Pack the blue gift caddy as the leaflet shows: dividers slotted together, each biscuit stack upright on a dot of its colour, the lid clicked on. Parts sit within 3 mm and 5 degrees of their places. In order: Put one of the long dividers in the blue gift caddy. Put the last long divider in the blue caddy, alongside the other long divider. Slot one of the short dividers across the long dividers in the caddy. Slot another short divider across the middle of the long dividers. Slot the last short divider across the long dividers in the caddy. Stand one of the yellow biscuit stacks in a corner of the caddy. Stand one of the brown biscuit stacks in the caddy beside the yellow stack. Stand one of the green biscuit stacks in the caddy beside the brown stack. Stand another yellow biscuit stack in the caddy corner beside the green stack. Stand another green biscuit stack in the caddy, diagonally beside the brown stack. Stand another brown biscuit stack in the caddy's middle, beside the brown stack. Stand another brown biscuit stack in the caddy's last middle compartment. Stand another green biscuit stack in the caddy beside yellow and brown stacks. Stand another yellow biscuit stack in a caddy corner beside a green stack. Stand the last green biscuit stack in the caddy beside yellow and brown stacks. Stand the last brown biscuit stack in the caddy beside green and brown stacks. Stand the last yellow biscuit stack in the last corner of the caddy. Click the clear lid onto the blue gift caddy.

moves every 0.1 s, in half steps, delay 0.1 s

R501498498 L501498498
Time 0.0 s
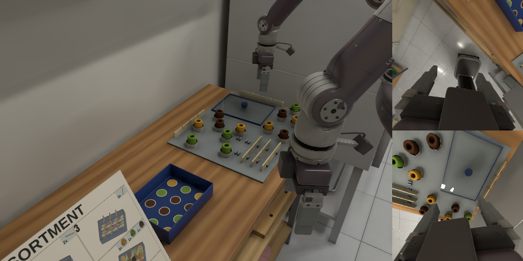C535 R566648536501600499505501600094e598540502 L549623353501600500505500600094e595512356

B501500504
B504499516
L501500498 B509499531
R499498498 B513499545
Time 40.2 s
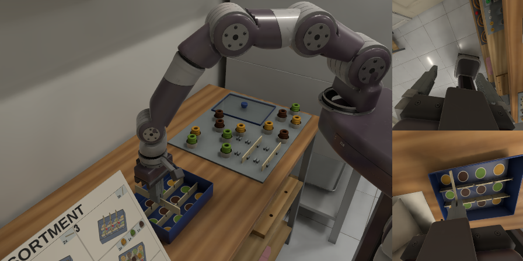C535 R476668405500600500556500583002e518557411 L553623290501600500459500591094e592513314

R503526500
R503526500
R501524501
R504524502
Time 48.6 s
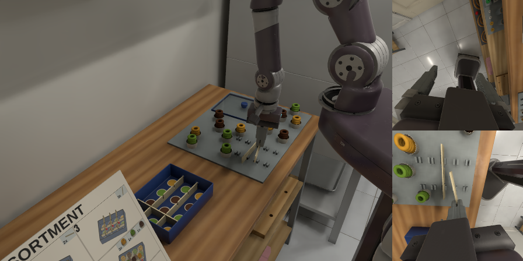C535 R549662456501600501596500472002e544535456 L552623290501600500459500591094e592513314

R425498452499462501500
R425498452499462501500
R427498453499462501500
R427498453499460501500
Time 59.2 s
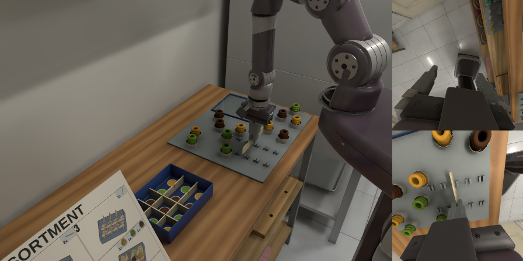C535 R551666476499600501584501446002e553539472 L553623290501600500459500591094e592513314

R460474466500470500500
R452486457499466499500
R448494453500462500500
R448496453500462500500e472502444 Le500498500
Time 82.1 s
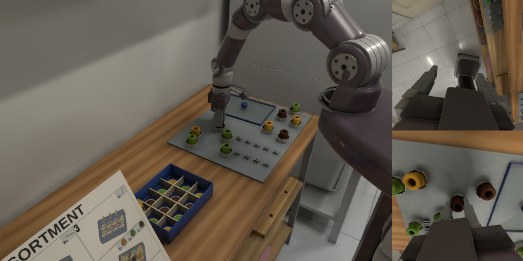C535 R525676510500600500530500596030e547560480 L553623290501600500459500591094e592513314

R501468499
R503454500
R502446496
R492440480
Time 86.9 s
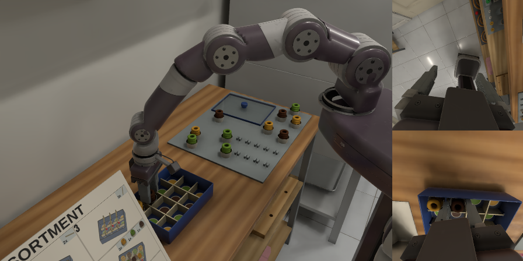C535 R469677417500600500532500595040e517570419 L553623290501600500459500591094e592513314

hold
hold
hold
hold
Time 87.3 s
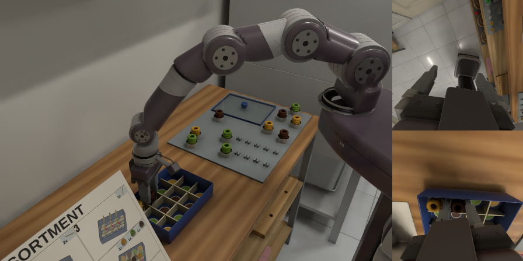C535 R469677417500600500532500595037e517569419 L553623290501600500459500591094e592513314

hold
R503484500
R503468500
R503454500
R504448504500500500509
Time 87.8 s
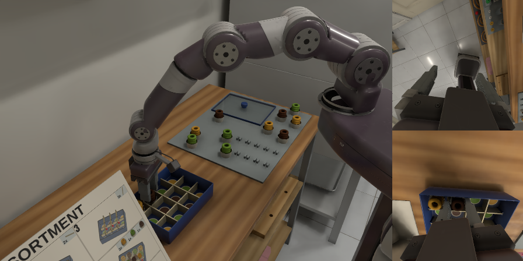C535 R469674417500600500532500595037e517567419 L552623290501600500459500591094e592513314

R513452526
R525462553
R534476578500502497500
R540488593501504499500
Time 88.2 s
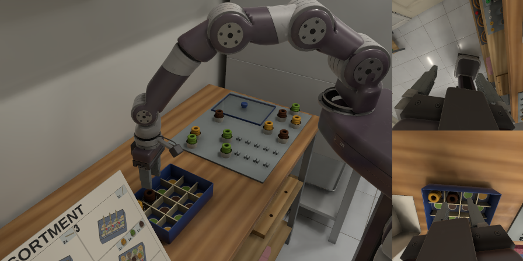C535 R472665425499600500532500595046e520555425 L553623290501600500459500591094e592513314

R545496598500504500500
R545498598500504500500
R543498599501504499500
R543500599
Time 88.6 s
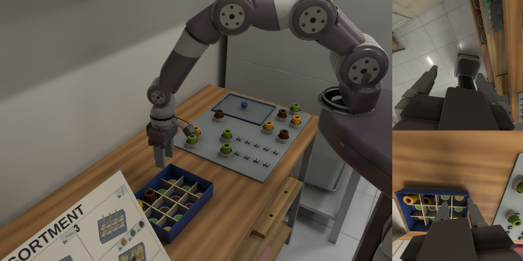C535 R480664442499600499535501594046e523552435 L553623290501600500459500591094e592513314

R545500598501502499500
R546500599501504499500
R546500599
R543504596503504500500
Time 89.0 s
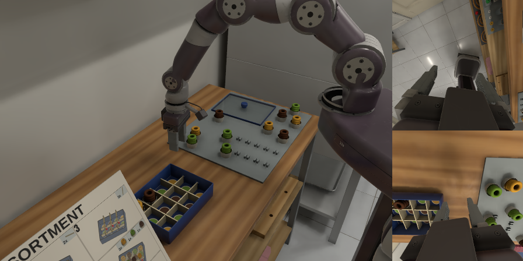C535 R490664466500600499537501593046e529551451 L552623290501600500459500591094e592513314

R538510585
R531514572501502499500
R524514552501502499500
R517512533
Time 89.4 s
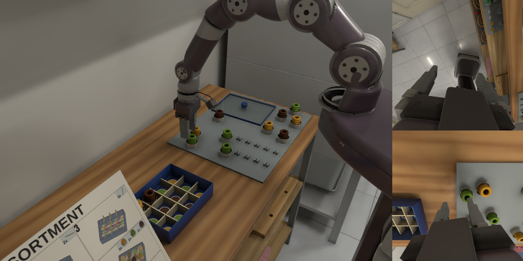C535 R497667482500600499539501592046e532554461 L553623290501600500459500591094e592513314

R509508516
hold
hold
hold
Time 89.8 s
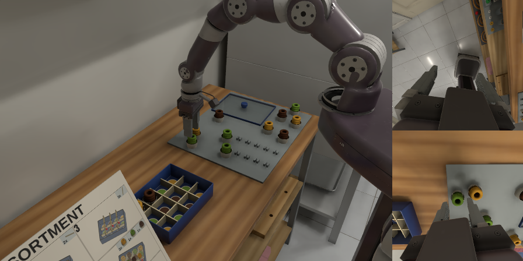C535 R498668485500600500539500592046e533555462 L552623290501600500459500591094e592513314

hold
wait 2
R504508499
R506518497
R506526497
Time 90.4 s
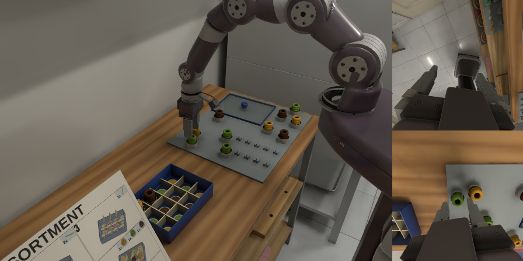C535 R499670485500600500539500592046e532556462 L553623290501600500459500591094e592513314

R503526497
R501520499
R501514499
hold
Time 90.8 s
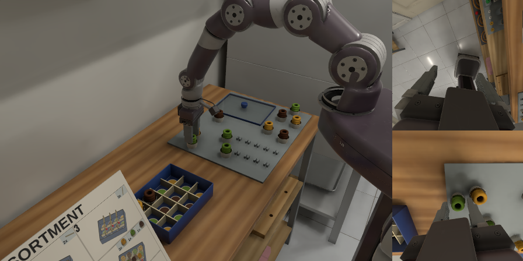C535 R499675485500600500539500592046e531561463 L552623290501600500459500591094e592513314

hold
hold
R503498500500502500481
hold
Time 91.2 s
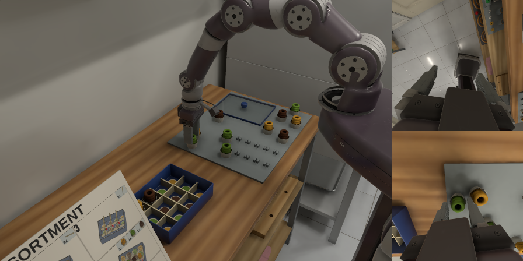C535 R499676485500600500540500592032e531561463 L553623290501600500459500591094e592513314

hold
R503498497500500500493
hold
hold
R503498500
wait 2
R501484499
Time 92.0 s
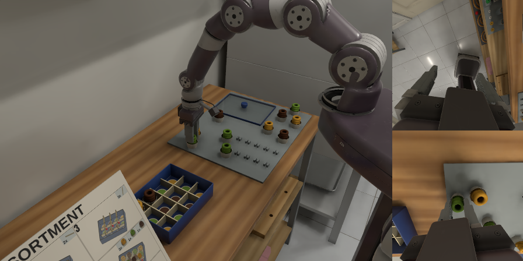C535 R499676485501600500540500592030e531561463 L552623290501600500459500591094e592513314

R501468499
R501452499
R502446496
R495440480499498501500
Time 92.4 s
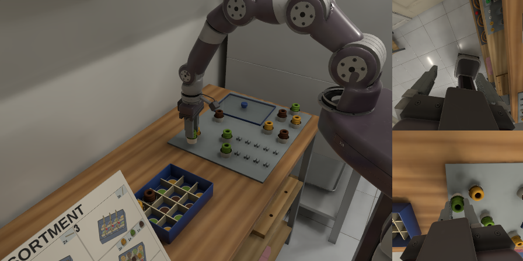C535 R499667485500600500540500592030e533554462 L552623290501600500459500591094e592513314

R487440460
R476454433500496500500
R466474411
R463490398500496500500
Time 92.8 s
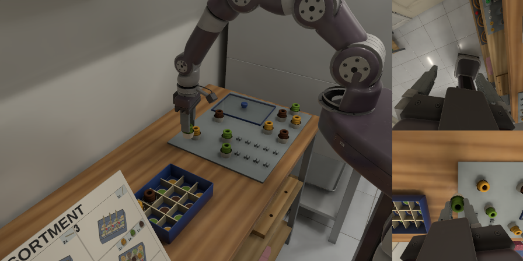C535 R494658472500600501538499592030e531546453 L553623290501600500459500591094e592513314

R464496397497496500500
R464498397497496500500
R463498398499496501500
R464502397499496501500
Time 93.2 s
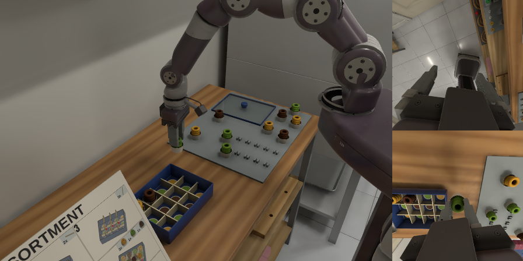C535 R485658451500600501536499593030e527546440 L552623290501600500459500591094e592513314

R464506400499496501500
R466512411499496501500
R473518427
R481518447499498501500
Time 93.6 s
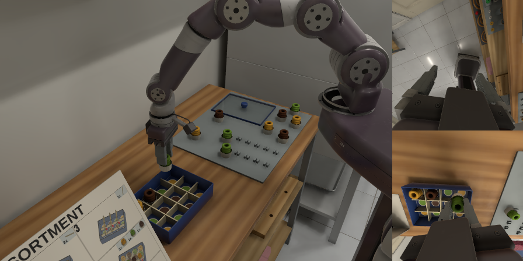C535 R478660433500600501533499594030e523550429 L552623290501600500459500591094e592513314

R487514466499498501500
R495508483
hold
hold
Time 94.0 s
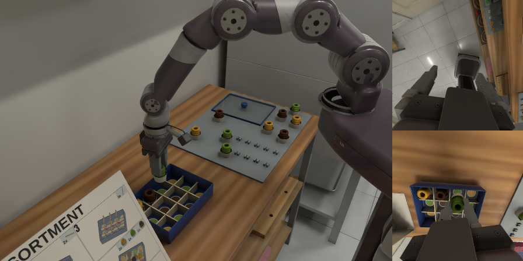C535 R476663428500600500533500595030e521553426 L553623290501600500459500591094e592513314

R503498500
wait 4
R504504499
R504514499
R504530499
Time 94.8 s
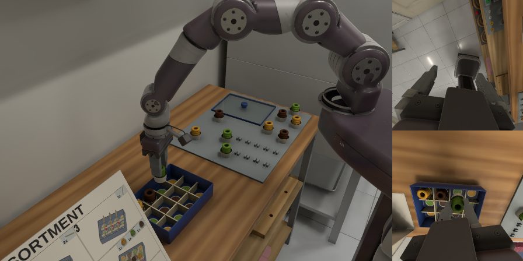C535 R476664428500600500533500595030e521554426 L553623290501600500459500591094e592513314

R501542499
R503546500
R503542500
R503532500
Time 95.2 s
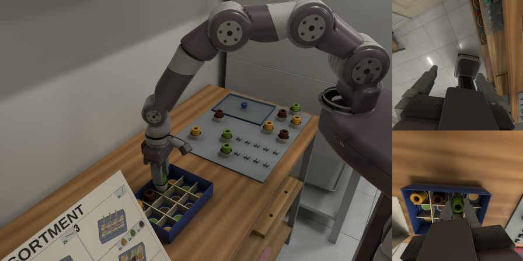C535 R476673428500600500533500595030e519561426 L552623290501600500459500591094e592513314

R501522499
R503510500
R503504500
hold
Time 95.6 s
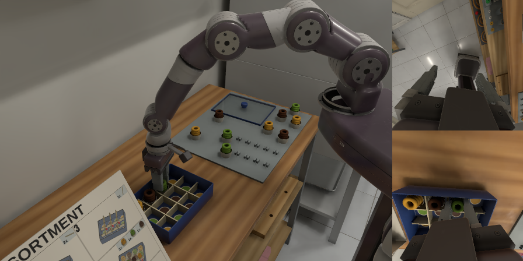C535 R476677428500600500533500595030e518564426 L553623290501600500459500591094e592513314

hold
R503504500500500500510
R503504500500500500506
hold
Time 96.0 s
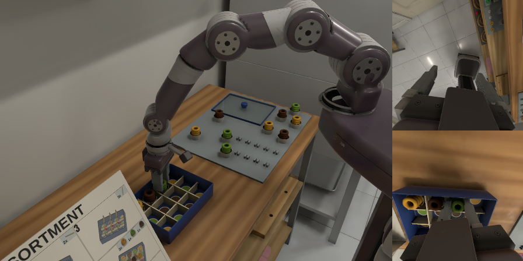C535 R477677428500600500533500595040e518565426 L553623290501600500459500591094e592513314

hold
hold
hold
hold
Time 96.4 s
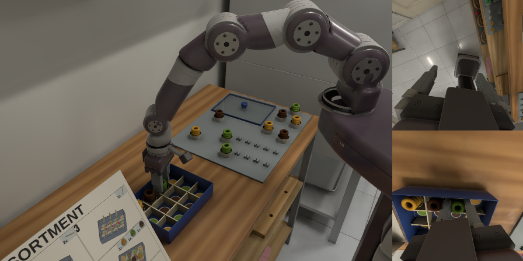C535 R477677428500600500533500595036e518564426 L553623290501600500459500591094e592513314

hold
hold
R501482501
R501466501
R501454499
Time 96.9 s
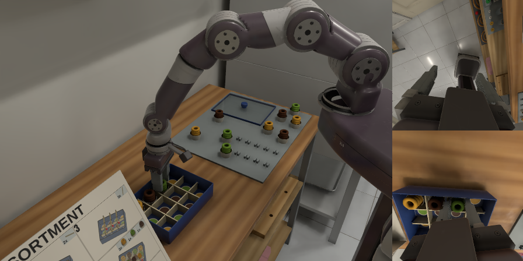C535 R476675428500600500533500595036e519564426 L552623290501600500459500591094e592513314

R503452503500500500510
R512454527500504500500
R522462556500510500500
R531476580499514499500
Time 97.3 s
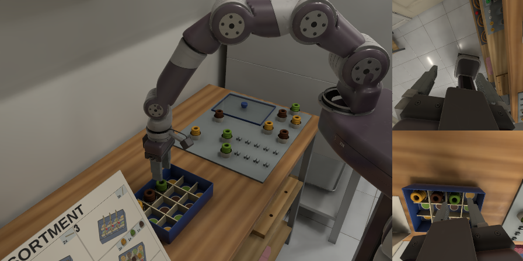C535 R478665434499600500536500593046e522553429 L553623290501600500459500591094e592513314

R536488595500516497500
R537496602501518499500
R537498602501518499500
R539498600500518500500
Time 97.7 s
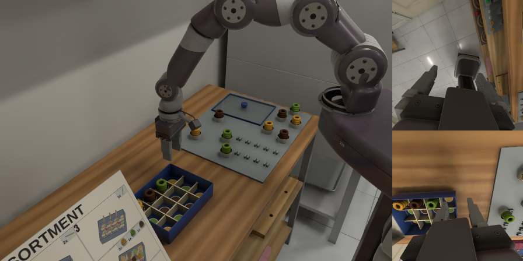C535 R486664454500600500547500588046e525551442 L553623290501600500459500591094e592513314

R539498600501518501500
R539498603503518500500
R539500603501518499500
R539500603501518499500
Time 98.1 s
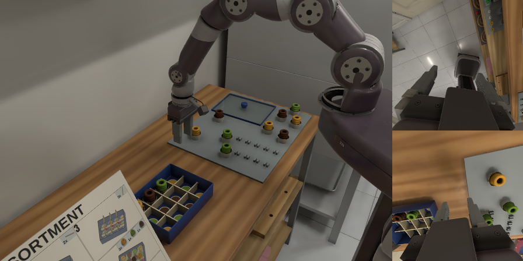C535 R493664475500600499558501581046e530551456 L553623290501600500459500591094e592513314

R539498600501518499500
R539500600503518500500
R537504599503518500500
R534510589503518500500
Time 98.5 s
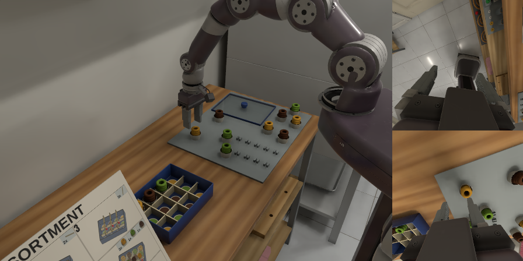C535 R501665496500600499568500573046e536554468 L553623290501600500459500591094e592513314

R527512573503518500500
R521514552500514500500
R513512534500510500500
R508508517503506500500
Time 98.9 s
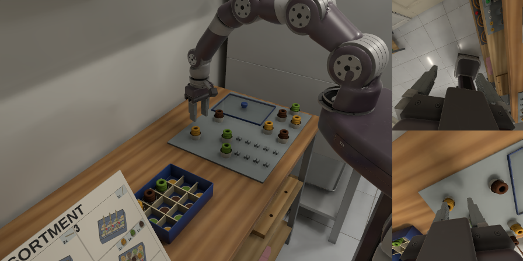C535 R505667507500600499575501566046e539559474 L552623290501600500459500591094e592513314

hold
hold
hold
hold
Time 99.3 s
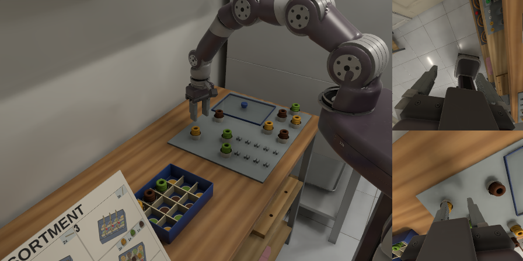C535 R506668509500600500576500565046e539560475 L552623290501600500459500591094e592513314

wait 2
R501496483500506500500
R497496467500512500500
R493498452499518501500
R491498446499520501500
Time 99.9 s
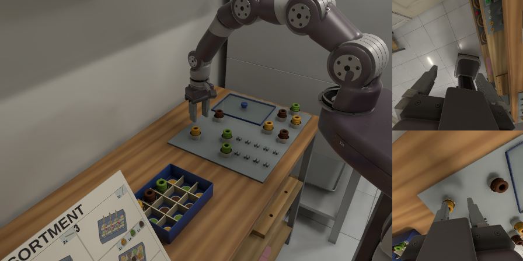C535 R505668506500600500579500561046e539559473 L553623290501600500459500591094e592513314

R493498454500516500500
R495498469500512500500
R499498484
hold
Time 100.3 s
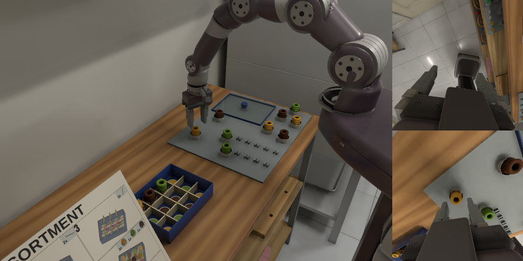C535 R503668496500600501586500551046e536556469 L552623290501600500459500591094e592513314

R504498499
hold
hold
hold
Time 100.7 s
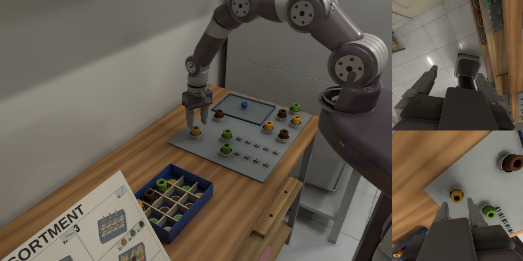C535 R503668496500600500586500551046e536556469 L552623290501600500459500591094e592513314

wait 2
R501508499
R500520497
R500526497
R503526497
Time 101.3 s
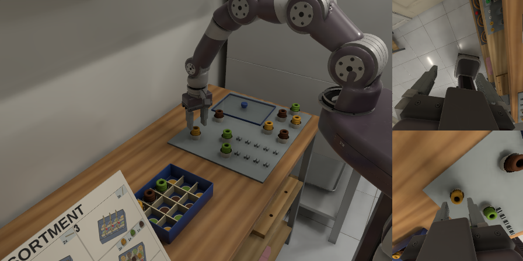C535 R503671496500600500586500551046e536560469 L553623290501600500459500591094e592513314

R501520499
R504514499
hold
R503500500
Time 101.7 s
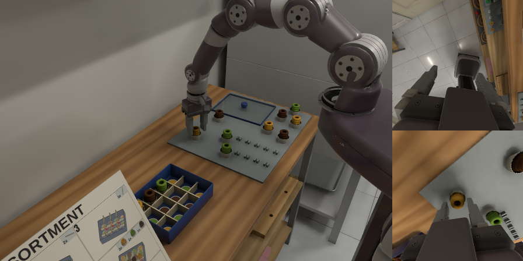C535 R503676496500600500586500551046e535562469 L552623290501600500459500591094e592513314

R501498499
R501498499500500500480
hold
hold
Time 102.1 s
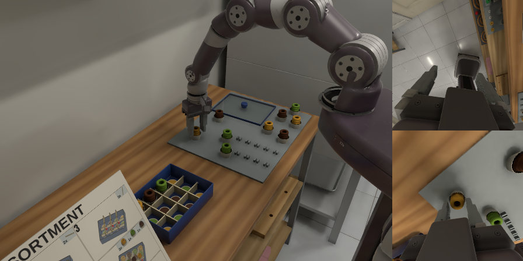C535 R503676496500600500586500551031e535563469 L552623290501600500459500591094e592513314

hold
R503496500500500500494
hold
R501498499
R501498499
hold
R503490500
R503476500
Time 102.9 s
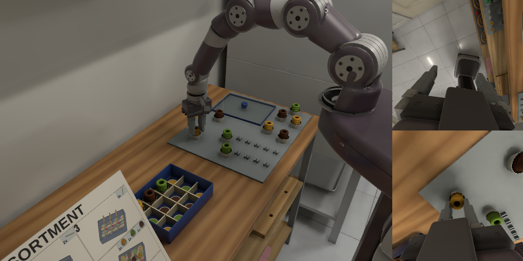C535 R503676496500600500586500551030e535562469 L552623290501600500459500591094e592513314

R501462499
R503452497
R499444487500502500500
R494438470500506500500
